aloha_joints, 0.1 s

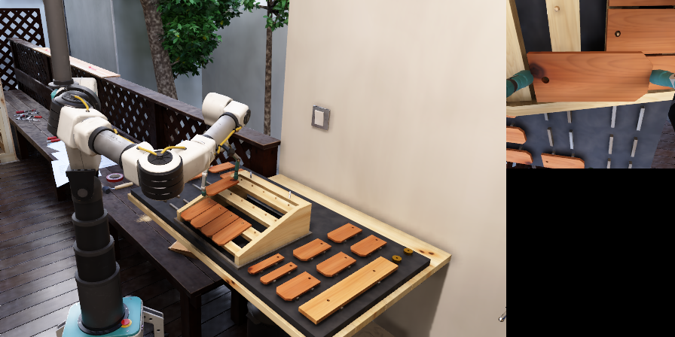R joints 75 53 -68 111 -86 87 57, 442 -105 165, 0 30 -95, -100 0 0, 147, tips 0 -76 200, 67 39 200, -75 43 199. Torso joints 411. Base. Camera 294 -1411 764, 20 90 -39, 98 -20 3
[1.304, 0.929, -1.193, 1.944, -1.506, 1.522, 0.986, 0.84, 0.000, -0.076, 0.200, 0.067, 0.039, 0.200, -0.075, 0.043, 0.199, 0.411, 0.000, 0.000, 0.000]

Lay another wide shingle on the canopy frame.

[1.248, 1.109, -1.158, 1.924, -1.476, 1.488, 0.779, 0.76, 0.000, -0.069, 0.201, 0.059, 0.029, 0.201, -0.075, 0.044, 0.200, 0.411, 0.000, 0.000, 0.000]
